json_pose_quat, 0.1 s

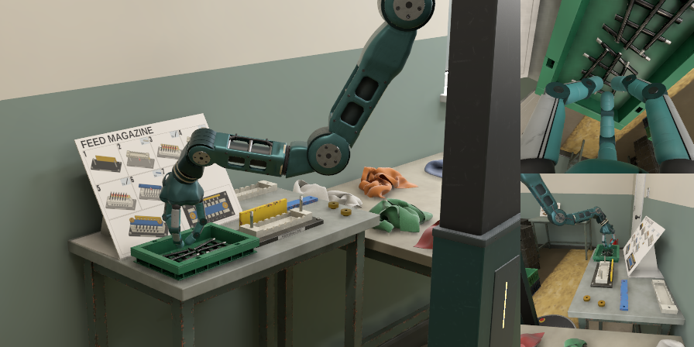R 492 244 60, 4 0 -100, -100 5 -4, 13, tips 0 -15 152, 13 7 152, -12 7 152. Base. Camera -785 1507 707, 61 -74 -27, -77 -64 0
{"arm": {"position": [0.492, 0.244, 0.060], "rotation": [0.014, -0.689, 0.725, -0.015], "gripper": 0.013, "thumb": [0.000, -0.015, 0.152], "index": [0.013, 0.007, 0.152], "middle": [-0.012, 0.007, 0.152]}, "base": [0.000, 0.000, 0.000]}

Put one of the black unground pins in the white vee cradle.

{"arm": {"position": [0.492, 0.244, 0.059], "rotation": [0.014, -0.688, 0.726, -0.015], "index": [0.013, 0.008, 0.153], "middle": [-0.013, 0.007, 0.153]}}
